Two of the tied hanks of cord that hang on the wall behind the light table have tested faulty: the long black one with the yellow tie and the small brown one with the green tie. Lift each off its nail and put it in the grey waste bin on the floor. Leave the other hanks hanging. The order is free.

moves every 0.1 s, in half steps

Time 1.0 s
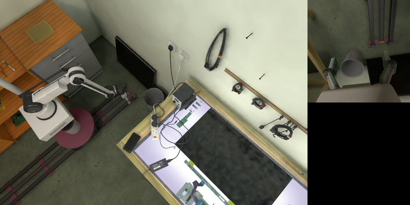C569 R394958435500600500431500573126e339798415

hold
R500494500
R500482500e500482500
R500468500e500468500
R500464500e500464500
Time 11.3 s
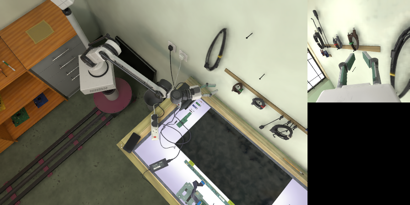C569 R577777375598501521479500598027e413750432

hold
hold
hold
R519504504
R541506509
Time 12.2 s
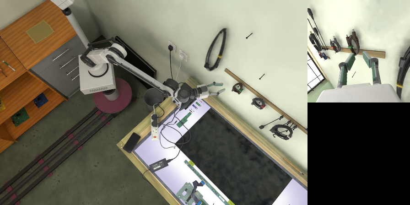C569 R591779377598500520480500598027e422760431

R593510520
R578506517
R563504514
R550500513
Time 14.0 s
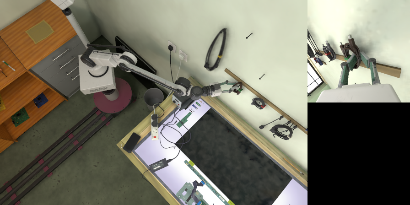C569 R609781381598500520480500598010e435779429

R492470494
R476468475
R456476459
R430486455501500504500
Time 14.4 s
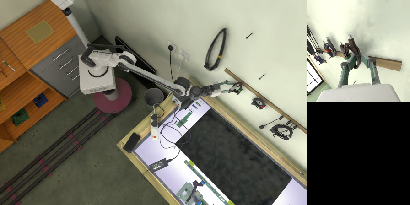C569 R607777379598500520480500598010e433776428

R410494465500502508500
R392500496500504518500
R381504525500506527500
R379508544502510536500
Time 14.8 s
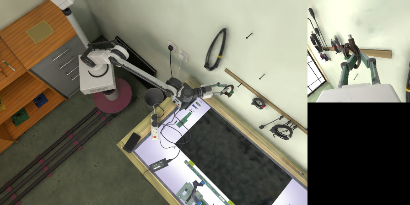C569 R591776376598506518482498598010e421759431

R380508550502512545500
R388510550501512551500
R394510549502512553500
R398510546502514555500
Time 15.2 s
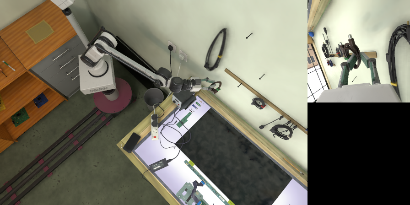C569 R574778384595529512489493599010e406741441

R400510546502514553500
R402508545502514553500
R401508543502514553500
R401508543502514555500
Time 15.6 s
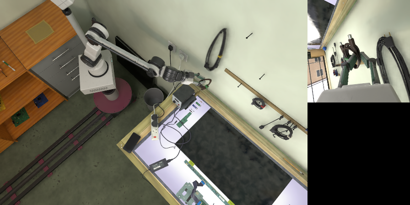C569 R558779391584554507499489599010e395731449

R399506544502514555500
R400506546502514555500
R399506544502514553500
R399506544502514553500
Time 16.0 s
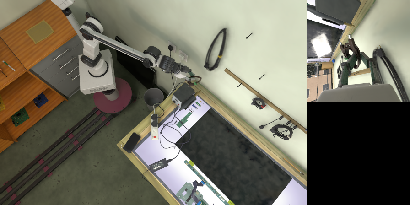C569 R543781398566575502510489599010e388727455

R399506544504514552500
R400506546504514554500
R400506546502514555500
R400506546502514555500
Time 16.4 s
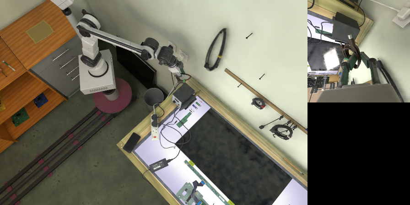C569 R527782405543590500520491598010e384725459

R400504548502514555500
R402504545504514552500
R406502544503514551500
R419502539504512544500
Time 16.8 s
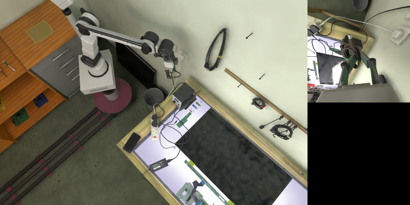C569 R512783412517599499529496596010e383724462

R437502531502508536500
R459500520501504524500
R480500511501502514500
hold
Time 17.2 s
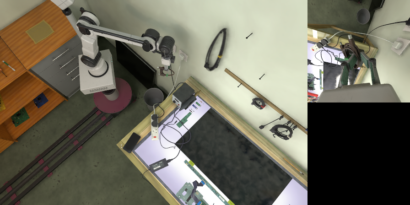C569 R504783416501600500533500594010e383724462

hold
hold
hold
B496497506
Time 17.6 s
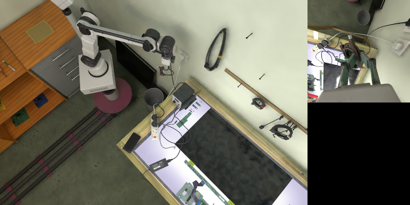C569 R504783417500600500533500594010e384724462

B488492517
B477485532
B466480546
B457476558
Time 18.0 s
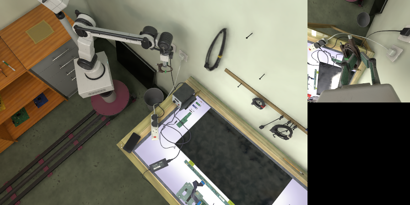C569 R500783425500600500523500597010e377724459

R496498501 B450473567
B444473573
B440475575
B439479575
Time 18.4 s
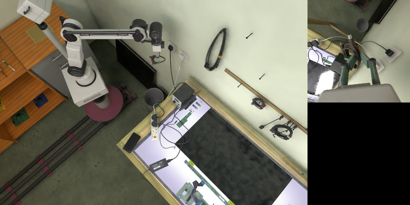C569 R488783442500600500505500600010e360724451

B441484572
B446488566
B454492556
B464495544
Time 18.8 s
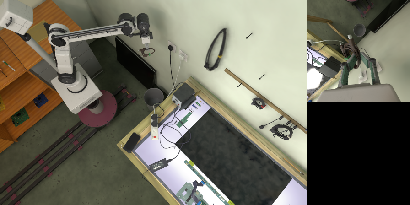C569 R467783460500600500484500599010e341724443

B475498531
B487500516
hold
hold
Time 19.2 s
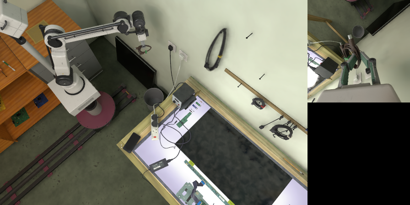C569 R462783464500600500480500598010e335724441

hold
hold
hold
hold
R500502500
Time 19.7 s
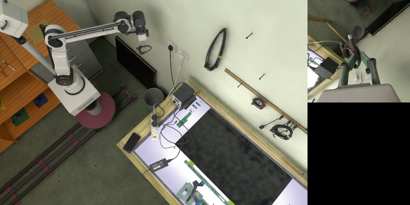C569 R462783464500600500480500598010e336724441

R500520500
R500546500
R500582500
R500612500
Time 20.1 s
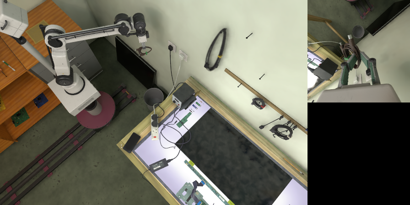C569 R462788464500600500480500598010e336724441

R500636500
R500648500
R500654500500502500500
R500656500
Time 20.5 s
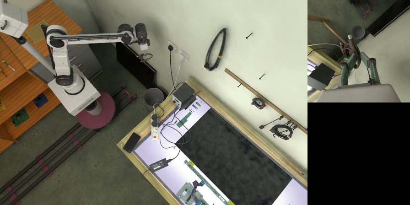C569 R462810464501600500480500598010e338725442

R498656500
R500658500
R498656500
R500656500
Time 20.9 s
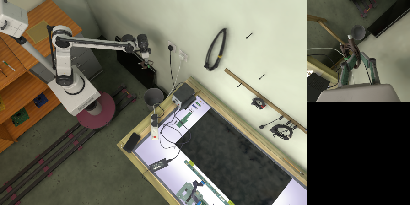C569 R462835464501600501481500598010e346728443

R500656500
R500656500
R498658500
R498656500498502500500
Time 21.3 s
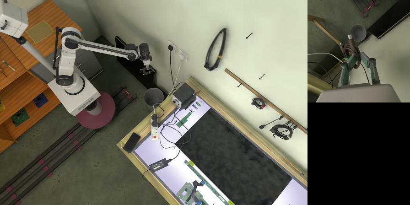C569 R462860464501600501481500598010e357735445

R498656500
R500656500
R500656500500502502500
R500656500
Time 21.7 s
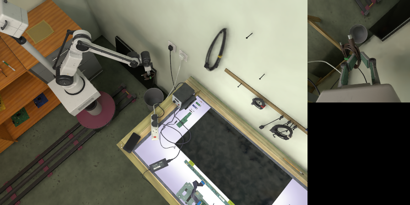C569 R462884464501600500481500598010e370745448

R500656500
R500658500
R500658500
R500658500
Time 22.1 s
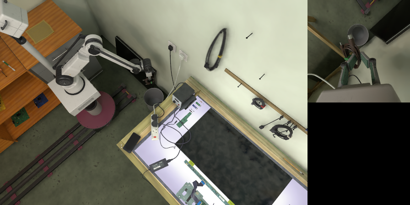C569 R462909464500600500482500598010e383759450

R500656500
R498656500
R498656500500502500500
R498656500
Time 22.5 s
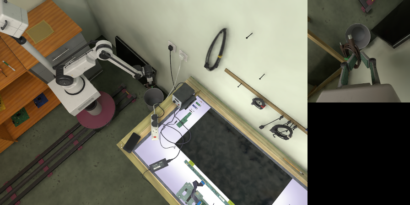C569 R462933465500600500482500598010e395777452

R500658500
R500656500
R500654500
R500644500
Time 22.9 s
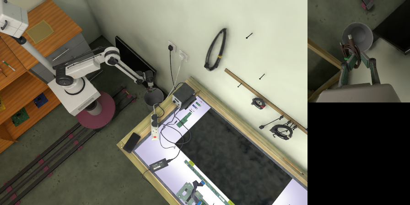C569 R462958465500600500483500599010e403798454

R500622500
R498594500
R498558500
hold
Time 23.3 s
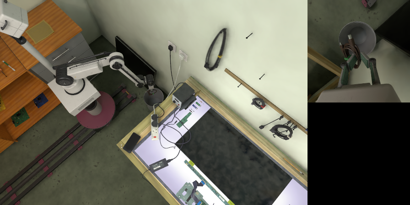C569 R462974465500600500483500599010e406814454

R500510500
hold
hold
hold
R500504500
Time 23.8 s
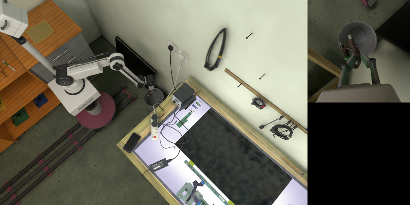C569 R462976465500600500483500599010e406815454

R500514500e500514500
R500526500e500526500
R500538500e500540500
R500550500e500550500
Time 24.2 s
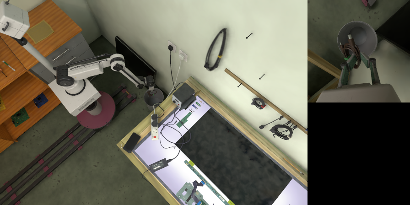C569 R462980465500600500483500599010e406818454

R500562500e500562500
R500572500e500572502
R500572500e500572502
R500570500e500570502
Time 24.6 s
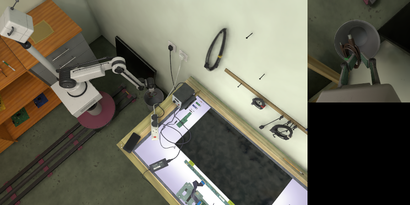C569 R462991465500600500483500599010e406829454

R500566500e500566500
R500564500e500564500
R500562500e500562500
R500562500e500562500
